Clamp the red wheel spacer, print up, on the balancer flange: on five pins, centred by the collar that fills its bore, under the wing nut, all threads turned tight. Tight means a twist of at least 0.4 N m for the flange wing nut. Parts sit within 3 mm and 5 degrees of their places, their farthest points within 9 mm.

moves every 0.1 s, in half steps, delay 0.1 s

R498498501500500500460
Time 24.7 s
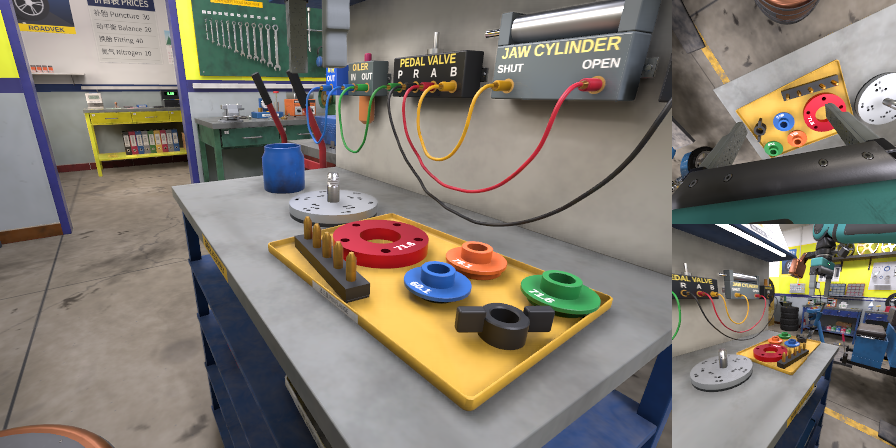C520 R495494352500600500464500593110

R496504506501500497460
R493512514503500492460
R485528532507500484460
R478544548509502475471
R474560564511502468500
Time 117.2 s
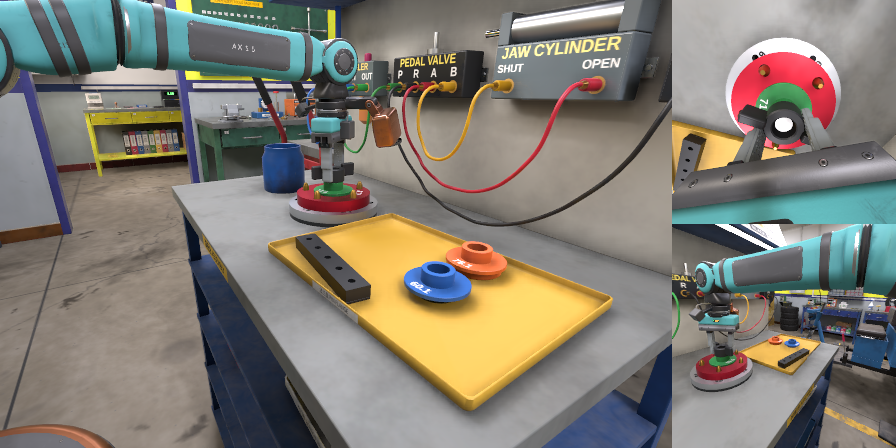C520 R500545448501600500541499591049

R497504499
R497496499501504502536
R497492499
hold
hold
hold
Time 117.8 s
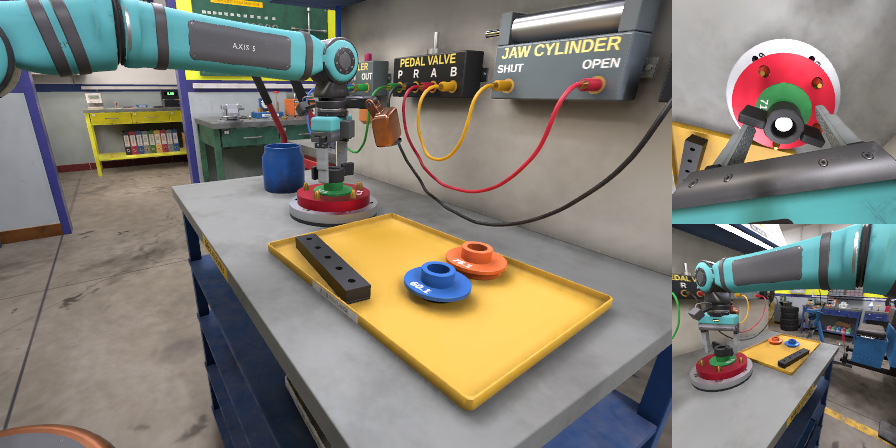C520 R500545448500600501542499591085

hold
R499484498
R499468496
R499444496
R496428495501498497500
R484424487503490490500
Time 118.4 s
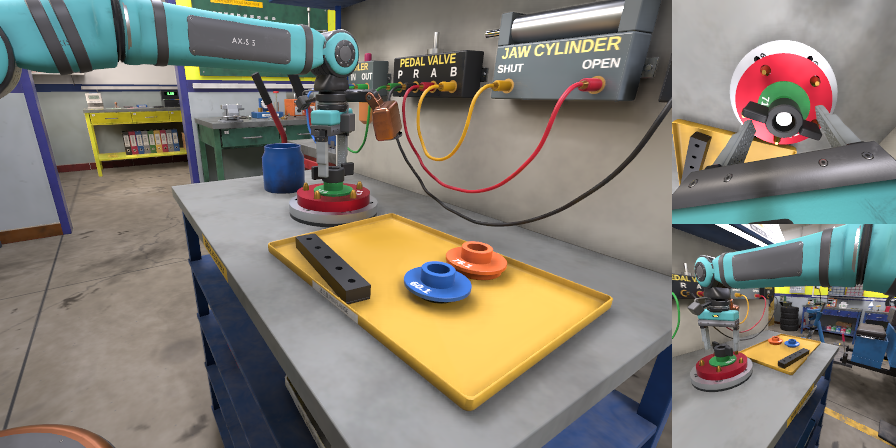C520 R500539448500600501542499591085

R469432478503482481500
R458444470507474474500
R454454467507472469500
R454462467510472470500
R454466467511472470500
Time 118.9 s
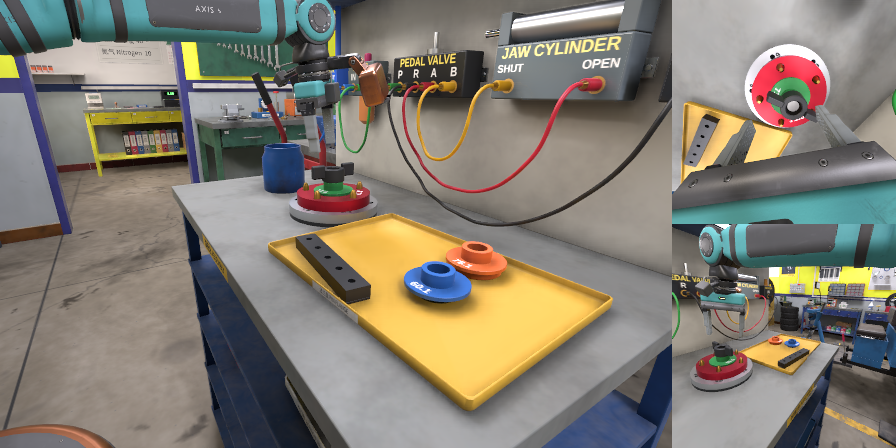C520 R493526443516599506527490596085

R455468469512472471500
R453470469514474471500
R459474473514478475500
R467478477511484480500
R480486487506490489500
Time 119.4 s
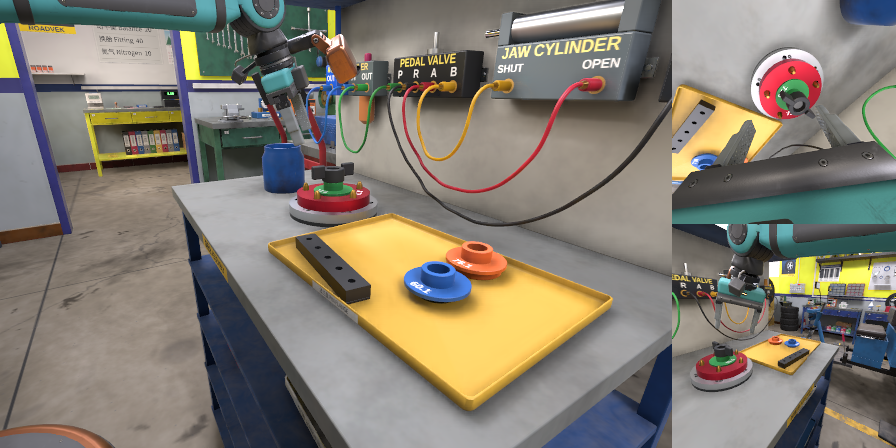C520 R483520437534592520504478597085

hold
hold
hold
hold
hold
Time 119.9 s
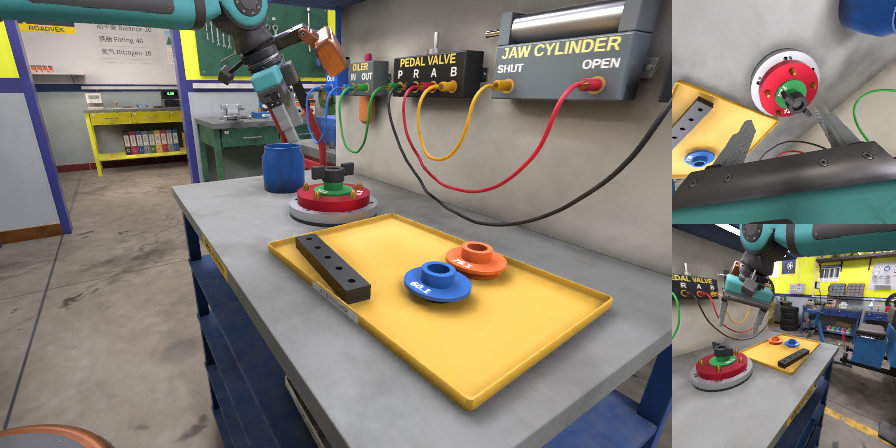C520 R482519436536591523500476597085

hold
hold
hold
hold
hold
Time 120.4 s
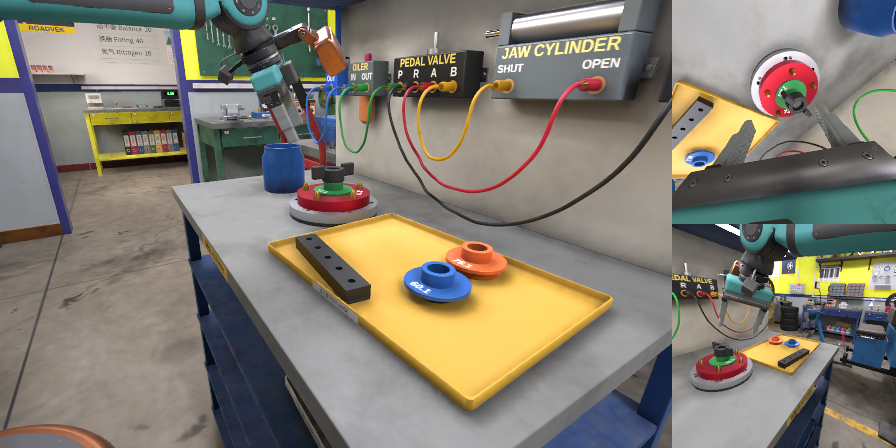C520 R482519436536591523500476597085

done
